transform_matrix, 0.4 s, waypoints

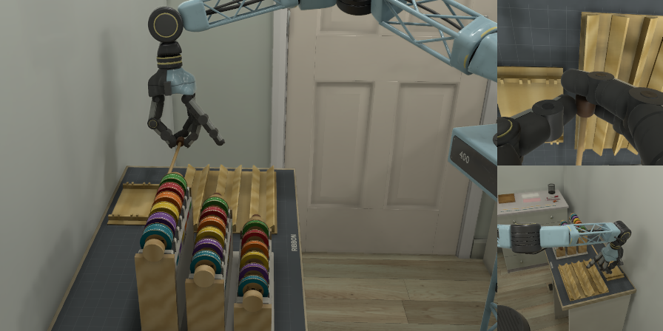R 715 -442 123, -3 17 -99, -96 26 8, 14, tips 0 -15 174, 30 -8 171, 0 22 178, -30 106 171. Base. Camera 854 929 727, -20 -87 -44, -97 22 0
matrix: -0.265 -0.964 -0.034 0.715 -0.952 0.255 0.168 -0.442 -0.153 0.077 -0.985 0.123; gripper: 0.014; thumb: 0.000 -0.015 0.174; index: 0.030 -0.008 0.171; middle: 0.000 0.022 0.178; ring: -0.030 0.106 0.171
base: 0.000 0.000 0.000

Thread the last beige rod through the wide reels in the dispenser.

matrix: -0.266 -0.963 -0.038 0.683 -0.949 0.254 0.186 -0.419 -0.170 0.086 -0.982 0.183; gripper: 0.000; thumb: 0.000 0.000 0.167; index: 0.030 -0.009 0.171; middle: 0.000 -0.001 0.170; ring: -0.030 0.106 0.172
